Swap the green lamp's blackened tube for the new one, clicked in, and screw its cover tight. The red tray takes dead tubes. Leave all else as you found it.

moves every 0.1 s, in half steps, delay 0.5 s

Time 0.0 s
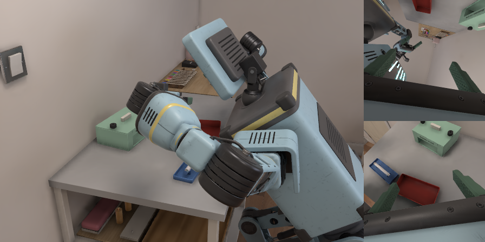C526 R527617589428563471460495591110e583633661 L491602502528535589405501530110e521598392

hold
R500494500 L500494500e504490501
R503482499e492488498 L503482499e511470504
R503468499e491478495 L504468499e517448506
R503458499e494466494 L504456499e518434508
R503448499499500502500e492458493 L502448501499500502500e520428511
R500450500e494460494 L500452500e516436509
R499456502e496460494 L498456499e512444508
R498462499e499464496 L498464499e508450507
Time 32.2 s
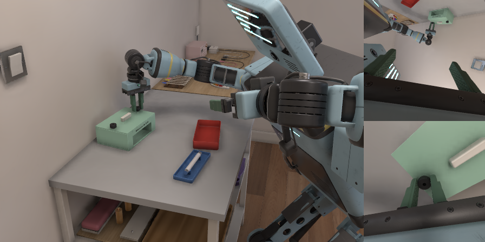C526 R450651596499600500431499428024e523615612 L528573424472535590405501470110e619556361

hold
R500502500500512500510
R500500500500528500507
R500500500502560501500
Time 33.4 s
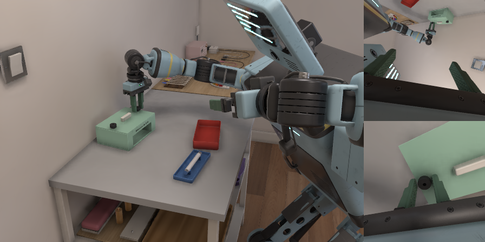C526 R450651596500600500434500425031e523615612 L528572424472535590405501470110e619556361

R500500500500610500500
R500500500500610500500e503494503
R500500500502610501500
R500498500501610503500
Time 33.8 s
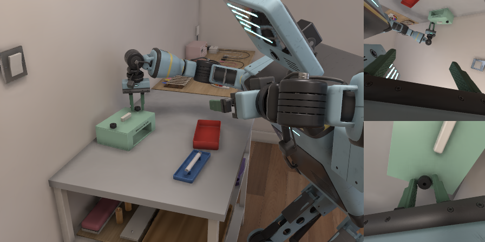C526 R450651596500600500400500508031e523616612 L528573424472535590405501470110e619556361

R500500500499610502500
R499502502500610500500
R500500500500608500500
R501500498500608500500
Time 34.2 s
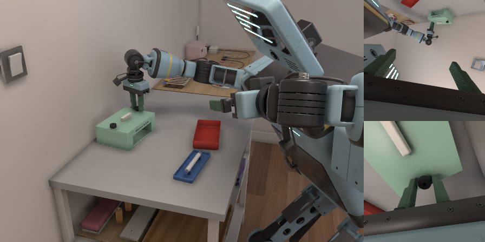C526 R450652596501600500431500573031e523616612 L528573424472535590405501470110e619556361

R500500500500610500500
R500500500500610500500
R500500500502610501500
R500500500502610501500
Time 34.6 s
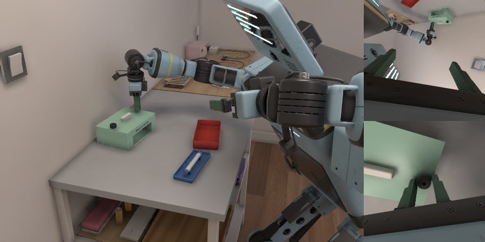C526 R450651596500600500508500600031e523616612 L528573424472535590405501470110e619557361

R500500500500610500500
R500500500500610500500
R500500500500610500500
R500500500500610500500
